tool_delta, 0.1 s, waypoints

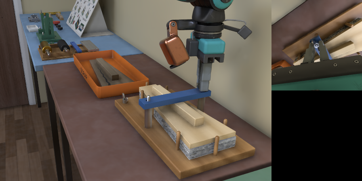R 166 285 689, 0 100 -1, 12 -1 -99, 14. Camera 389, 0 40 92, 100 0 0

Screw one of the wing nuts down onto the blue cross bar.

R500500500500500569486
